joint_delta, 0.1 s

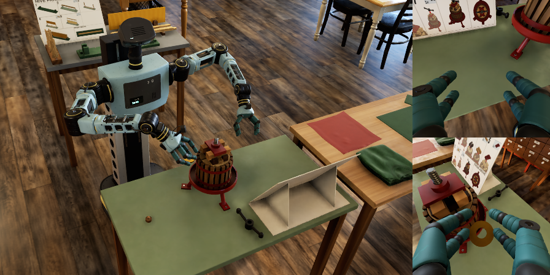R joints 100 38 -86 86 99 -51 89, 629 -51 1013, 49 58 -65, 76 -65 0, 24, tips 19 -21 130, 19 19 129, -19 27 131, -19 -27 131. L joints 74 104 -86 120 -79 29 -107, 481 382 864, 70 -32 -64, -42 -91 1, 76, tips 19 46 131, 19 -46 131, -19 -46 131, -19 47 131. Torso joints 567. Base. Camera 1607 -719 2046, -63 47 -62, 57 82 5

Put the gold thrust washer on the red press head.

R537394526393565449436500t500500500i500500500m500492498r500508498 L501500500500502500498501t500500500m500500500r500500500 B500500500
